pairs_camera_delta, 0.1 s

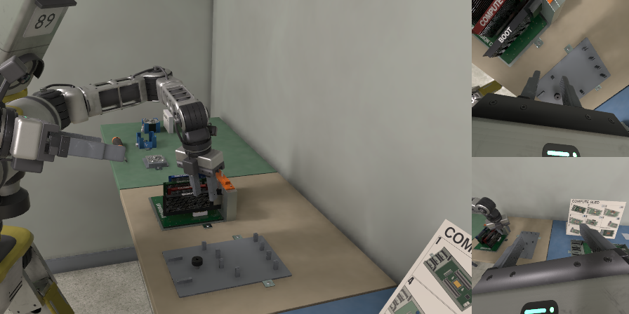R -190 -13 666, 84 14 53, 52 13 -85, 110. L -77 90 1159, 10 87 48, 82 21 -54, 40. Base. Camera 665, 5 -93 -38

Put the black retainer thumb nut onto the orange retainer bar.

R: position x=+0 y=+0 z=+0 rotation rx=+0.0 ry=+0.0 rz=+0.0 | L: position x=-4 y=+20 z=-45 rotation rx=-3.6 ry=-8.2 rz=+0.3
